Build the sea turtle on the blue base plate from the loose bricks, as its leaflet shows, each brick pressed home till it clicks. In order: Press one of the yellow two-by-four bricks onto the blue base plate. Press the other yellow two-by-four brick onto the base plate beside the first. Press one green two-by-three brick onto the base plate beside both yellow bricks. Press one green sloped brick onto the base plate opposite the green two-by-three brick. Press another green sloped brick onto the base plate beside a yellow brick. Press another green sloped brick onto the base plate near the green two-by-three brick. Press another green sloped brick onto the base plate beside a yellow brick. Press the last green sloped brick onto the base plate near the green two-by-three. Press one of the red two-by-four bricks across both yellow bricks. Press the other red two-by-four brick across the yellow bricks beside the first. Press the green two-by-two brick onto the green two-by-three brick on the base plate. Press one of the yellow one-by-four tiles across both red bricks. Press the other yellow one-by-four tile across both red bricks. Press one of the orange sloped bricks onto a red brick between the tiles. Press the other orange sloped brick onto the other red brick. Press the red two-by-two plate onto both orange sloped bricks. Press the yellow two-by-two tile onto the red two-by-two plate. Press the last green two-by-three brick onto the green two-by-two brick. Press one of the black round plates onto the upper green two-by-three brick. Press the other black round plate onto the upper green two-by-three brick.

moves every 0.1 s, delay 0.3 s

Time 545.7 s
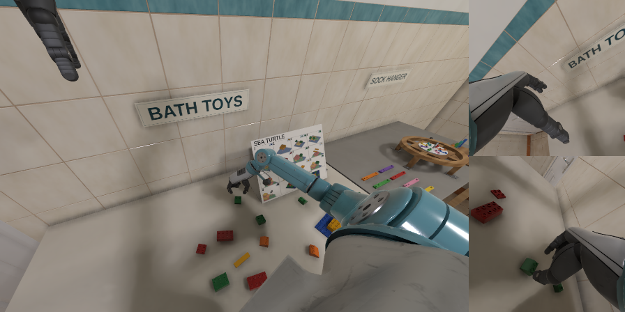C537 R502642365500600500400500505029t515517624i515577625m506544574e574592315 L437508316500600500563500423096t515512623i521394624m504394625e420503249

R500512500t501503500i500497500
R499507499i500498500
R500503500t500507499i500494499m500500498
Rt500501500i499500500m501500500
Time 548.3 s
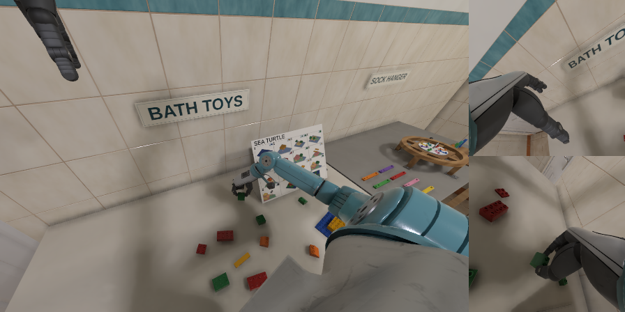C537 R509640362501600500400501510014t515528624i516569625m506544564e579592312 L437508316500600500563500423096t515512623i521394624m504394625e420503248

R556486474499515501500e535493444
R559490473500516500500e526497437
R561493473500516499500e518499434
R562496473499516499500
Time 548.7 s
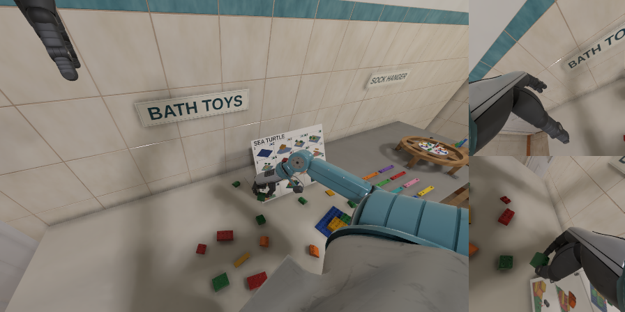C537 R530629352499600500405499530014t516528624i516569625m506544563e600583297 L437508316500600500563500423096t515512623i521394624m504394625e420503248

R561500473499516499500
R561503473500516499500e493502438
R561506473500517499500e480513442
R559512473499517500500e475516451
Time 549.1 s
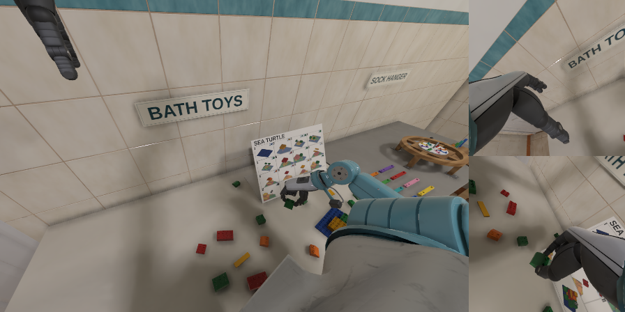C537 R556626340499600500414499552014t516528624i516569625m506545563e609582269 L437508316500600500563500423096t515512623i521394624m504394625e420503248

R556520474499516500500e479508460
R546528478500513499500e484504472
R535532484500509499500e487505484
R520528491
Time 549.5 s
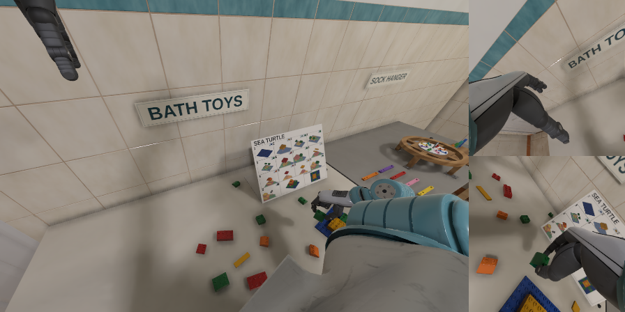C537 R581630329499600500429499571014t516528624i516569625m506545563e602585245 L437508316500600500563500423096t515512623i521394624m504394625e420503249

R507520496499502500500
R501511499
hold
R500500500
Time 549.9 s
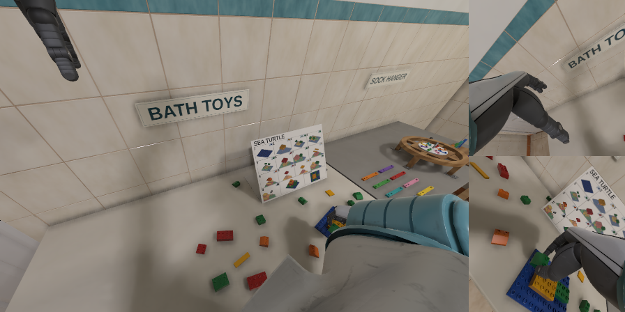C537 R594642323500600500437499578014t516528624i516569625m506545563e596588237 L437508316500600500563500422096t515512623i521394624m504394625e420503249

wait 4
R502503499501500500500
R504507498
R503510498
R502511499
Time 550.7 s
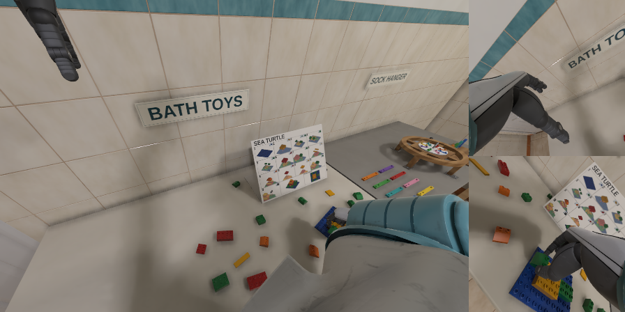C537 R594644322500600500438500579014t516528624i516569625m506545563e596588237 L437508316500600500563500423096t515512623i521394624m504394625e420504248

R501509500
R501507501
R501505501
R501503501
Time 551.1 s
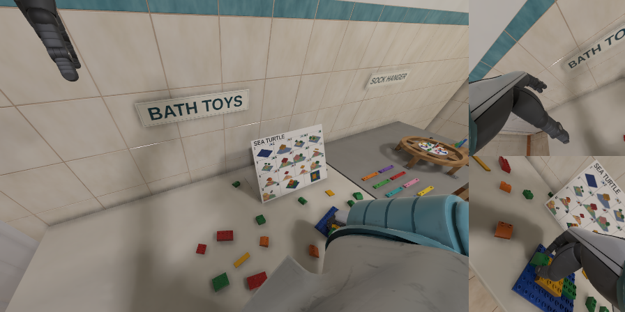C537 R595647322500600501438499579014t516528624i516569625m506545563e595589237 L437508316500600500563500423096t515512623i521394624m504394625e420504248

hold
R500501499
R500501500
hold
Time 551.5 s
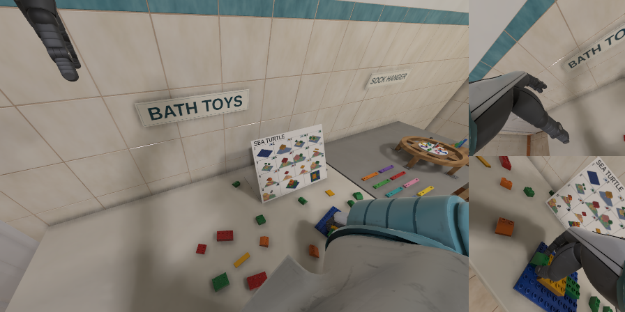C537 R596650322500600501438499578014t516528624i516569625m506545563e594590238 L437508316500600500563500423096t515512623i521394624m504394625e420504248

R500500501
hold
R501501501
R501501500
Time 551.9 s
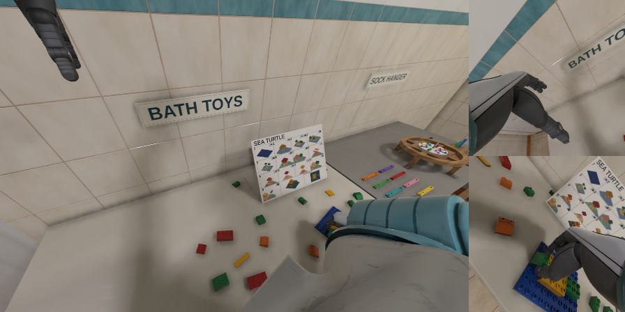C537 R596650322500600501438499579014t516528624i516569625m506545563e594590238 L437508316500600500563500423096t515512623i521394624m504394625e420504249

hold
R500501500
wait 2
R500504500t502522493i503477492
R500508499t503533487i505466486
R500510499t503534486
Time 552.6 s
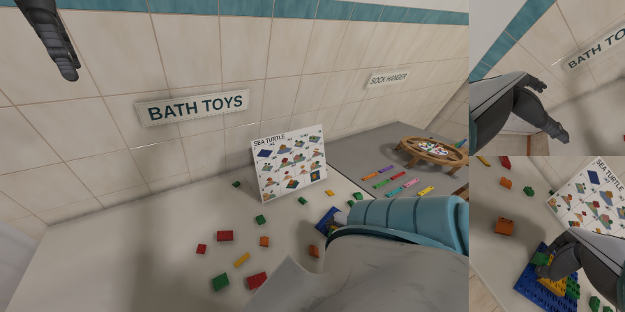C537 R596650322500600501438499579014t516528624i516569625m506545563e595590238 L437508316500600500563500423096t515512623i521394624m504394625e420504249

R500511500i505466486
R500510500
Rt503534485i505467486
hold
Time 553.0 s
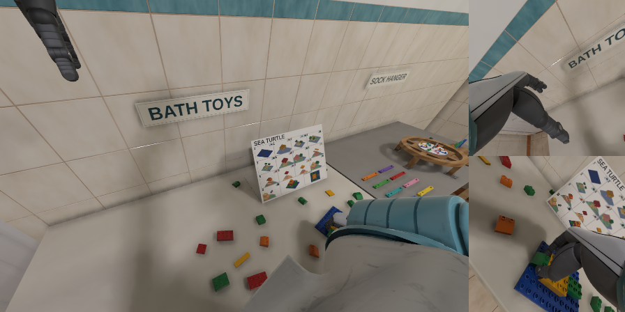C537 R596651323500600501438499579013t516528624i516568625m506545563e594591239 L437508316500600500563500423096t515512623i521394624m504394625e420504249

hold
R500505500t502518495i503482495
R500501500t501500500i501500500
R500501500t501499500i501501500
Rt500499500i500501500
Rt500499500i500501500
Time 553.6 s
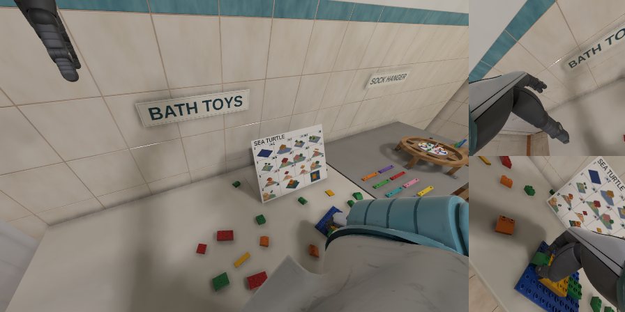C537 R596651323500600501438499579014t516528624i515568625m506545563e594591238 L437508316500600500563500423096t515512623i521394624m504394625e420504249

Rt500498500i500502500
Rt500497500i500503500
R500500500
Rt500496500i500501500m500499504
R500498500t499495500i499502500m500500506
R498489499t499494500i499503500m500500506
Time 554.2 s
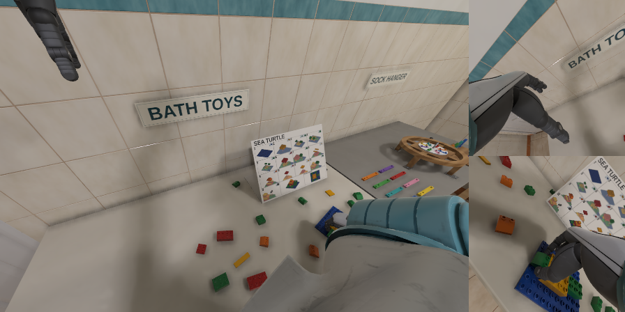C537 R595651322500600501438499579020t516524624i516573625m506545563e594591238 L437508316500600500563500423096t515512623i521394624m504394625e420503248

R492480499m500500506
R472477497m500499505
R452478496
R442480498m500500502e487507491
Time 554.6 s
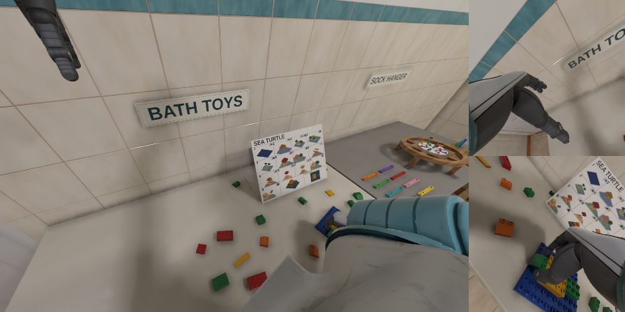C537 R595648322500600500438499579027t515518624i515575625m506544569e594590237 L437508316500600500563500423096t515512623i521394624m504394625e420503248

R439482502e486514500
R439484508
R440485513e502512523
R441486518e512508537
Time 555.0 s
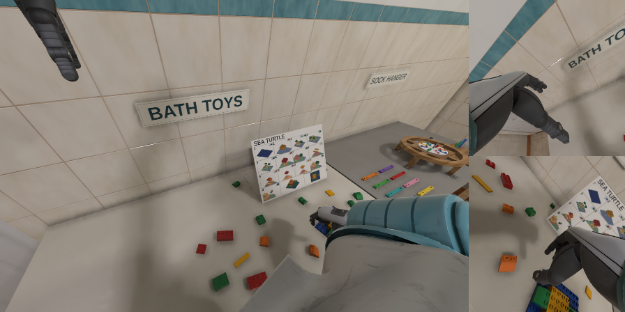C537 R574639321500600500438500579028t515517624i515576625m506543574e592590233 L437508316500600500563500423096t515512623i521394624m504394625e420503249

R442488522500501500500e502517546
R444489527500507500500e479531550
R447490532500516501500e459537551
R451490537500524501500e446536551
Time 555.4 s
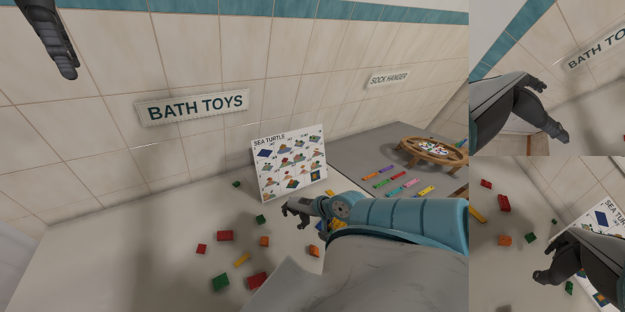C537 R548632327501600500438500579028t515517624i515576625m506543574e591596242 L437508316500600500563500423096t515512623i521394624m504394625e420503249

R455492540500528500500e437529550
R460494542500531500500e437518547
R465495542500532500500e448507547
R471497542501532500500e455499544
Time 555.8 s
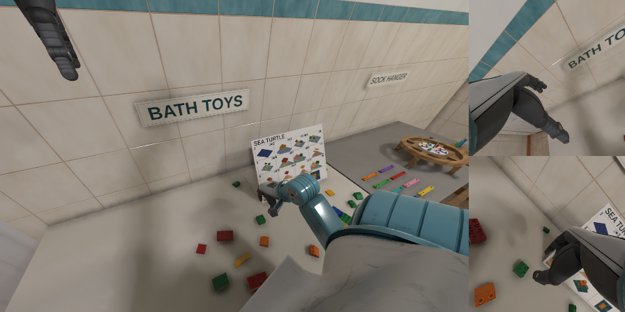C537 R523628344501600500466501594028t515517624i515576625m506543574e569613270 L437508316500600500563500423096t515512623i521394624m504394625e420503248

R475499542501532500500e461493543
R478502542501531501500e461489539
R482505542501531500500e464484538
R484509541501532500500e463481535
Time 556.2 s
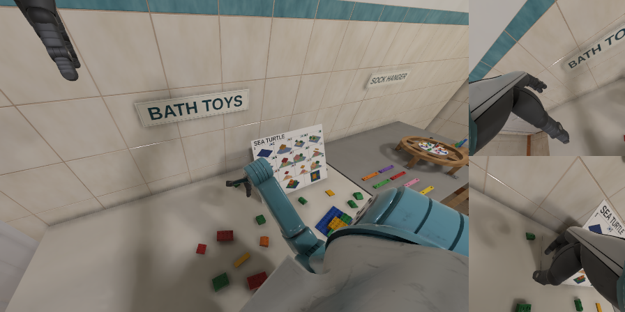C537 R510627362500600499514501599028t515517624i515576625m506543574e548613290 L437508316500600500563500423096t515512623i521394624m504394625e420503248

R488513541501531501500
R490520536500527501500
R493524529500521501500
R497522517501512500500
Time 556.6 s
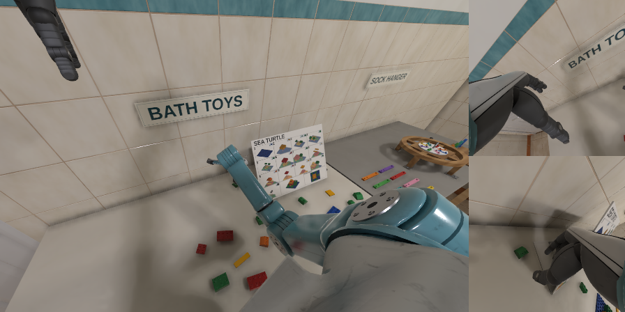C537 R503630378500600499553500585028t515517624i515576625m506543574e536608302 L437508316500600500563500423096t515512623i521394624m504394625e420503248

R499518507
R500511501
hold
hold
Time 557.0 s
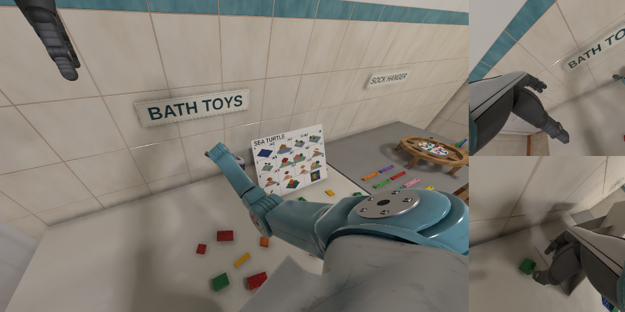C537 R501638389500600500573500568028t515517624i515576625m506543574e523599311 L437508316500600500563500423096t515512623i521394624m504394625e420503248

hold
hold
R500508501500501501500
R501516501
R501521501500501500500
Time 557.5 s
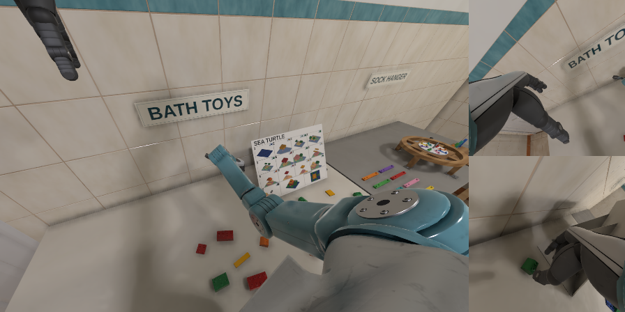C537 R501640389500600500573500568028t515517624i515576625m506543574e523599311 L437508316500600500563500423096t515512623i521394624m504394625e420503248

R501523500
R500519500500501500500
R500513500t500503500i500498500
R500506501t500502500i500499500
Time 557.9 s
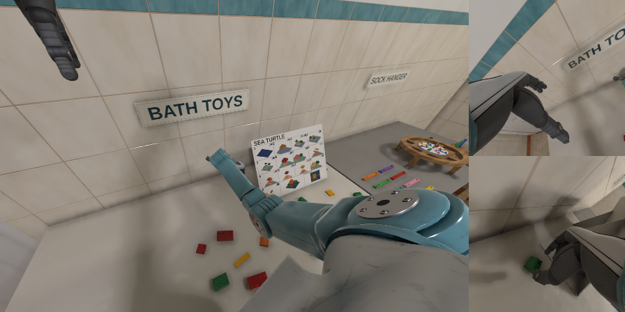C537 R501646389499600500574501567028t515517624i515576625m506543574e523600310 L437508316500600500563500423096t515512623i521394624m504394625e420503248

R500503500t500507500i501494500m500500499
Rt500503500i500497500m500500501
Rt500504500i500496500m500500499
Rt500500501i500499500m500500501
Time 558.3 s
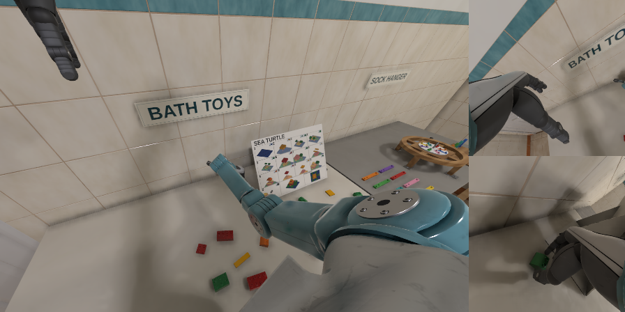C537 R501652389499600500574501567026t515518624i515575625m506543574e522599310 L437508316500600500563500423096t515512623i521394624m504394625e420503248

Rt500503500i500496500
Rt500504500
Rt500505500i500496500
Rt500505500i500496500
Rt500504499m500500499
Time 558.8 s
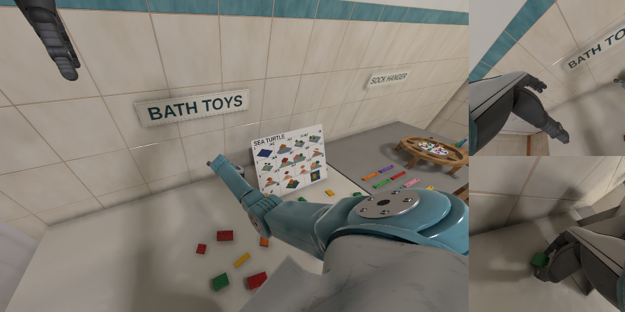C537 R501652389499600500574501567019t515523624i515570625m506543574e522599310 L437508316500600500563500423096t515512623i521394624m504394625e420503248

Rt500509498i501491498m500500497
Rt501513496i502486496
Rm500500497
Rt501515496i502485496m500500497
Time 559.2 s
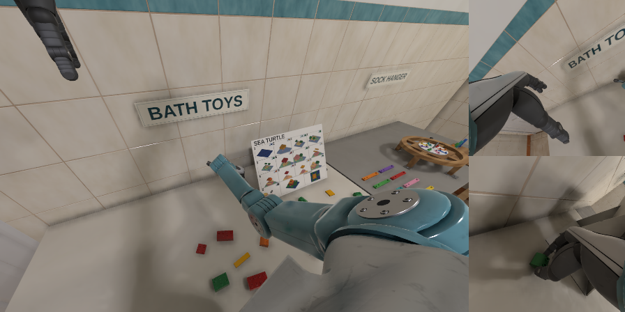C537 R501652389499600500574501567016t515525625i515569626m506543574e522599310 L437508316500600500563500423096t515512623i521394624m504394625e420503248

Rm500500497
Rm500500497
Rm500500497
R500499500500499500500
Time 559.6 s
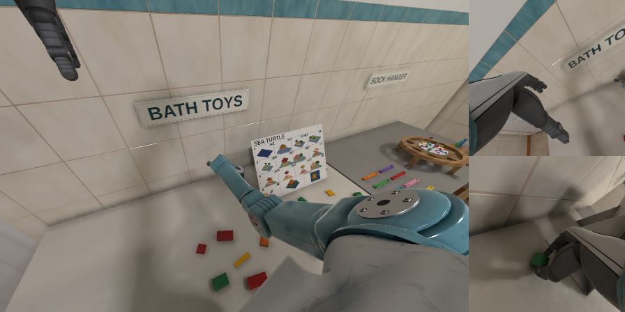C537 R501652389499600500574501567014t515526624i515567625m507543570e522599310 L437508316500600500563500423096t515512623i521394624m504394625e420503248

R500494498500497500500m500500497e509504499
R501490494500492500500e519508498
R501488489500483500500e531513493
R501489485500474500500m500501498
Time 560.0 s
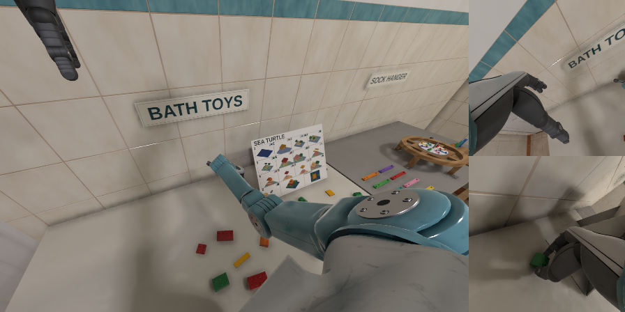C537 R501652389499600500574501567014t515526624i515567625m507543567e522599310 L437508316500600500563500423096t515512623i521394624m504394625e420503248

R501490483500469500500
R502489483500469500500
R501489482499469500500
R501489482499469500500
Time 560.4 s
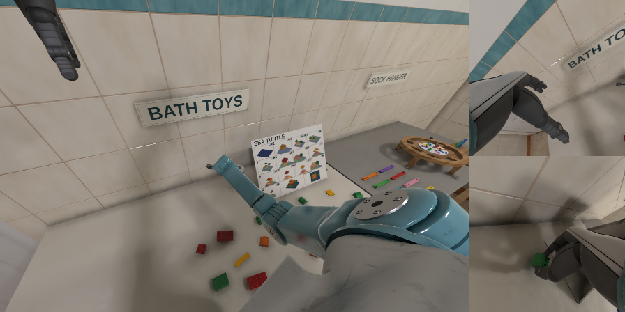C537 R501647384500600500551500586015t515526624i515567625m507544564e538606305 L437508316500600500563500423096t515512623i521394624m504394625e420503248

R502488482500469500500
R502488482500469501500e540494499
R501488483499469501500
R501489483499469500500
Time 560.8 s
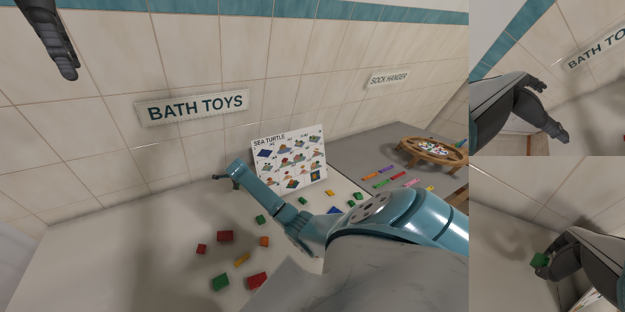C537 R502643377500600500511500599015t515526624i515567625m507544563e550608302 L437508316500600500563500423096t515512623i521394624m504394625e420503248

R502489483500469500500
R502489483500469500500
R502490485499472500500
R501492488499477501500
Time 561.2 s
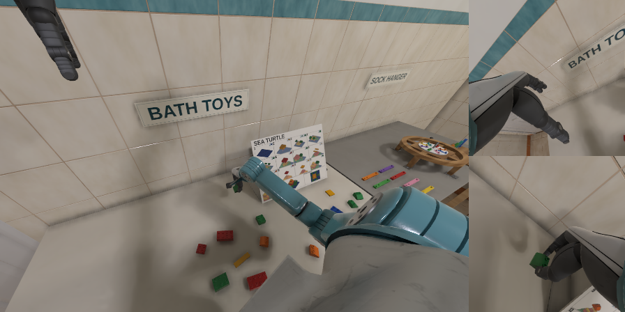C537 R502637369500600500465500594015t515526624i515567625m507544563e567605302 L437508316500600500563500423096t515512623i521394624m504394625e420503248

R501494492499484501500
R501496495499491500500
R500498498
hold
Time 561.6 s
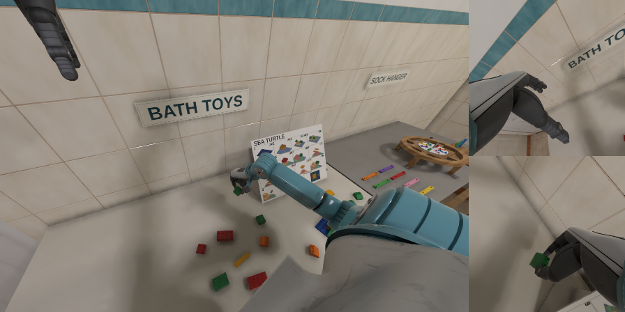C537 R503633362500600500430500571015t515526624i515567625m507544563e578598304 L437508316500600500563500423096t515512623i521394624m504394625e420503248

R500500500500500500500
hold
B499499500
B497496500
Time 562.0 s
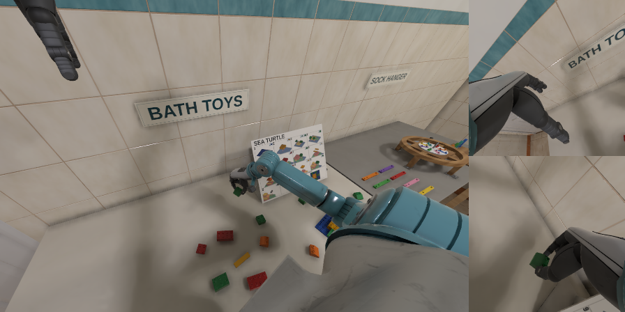C537 R503632361500600499424501565015t515526624i515567625m507544563e580596305 L437508316500600500563500423096t515512623i521394624m504394625e420503248

B493491500
B488484500
B483476500
B479470500
B475465500
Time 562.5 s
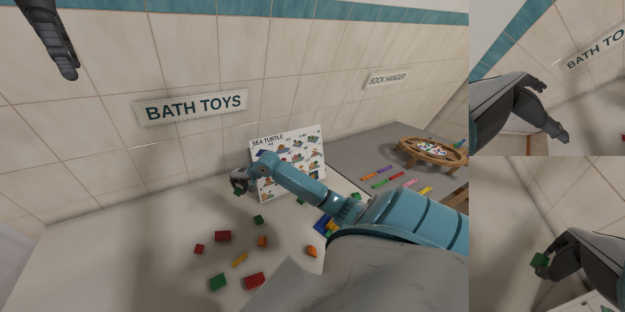C537 R503632361500600499424501565015t515526624i515567625m507544563e580596305 L437508316501600500563500423096t515512623i521394624m504394625e420503248

B471460500
B467456500
B465452501
B463449501
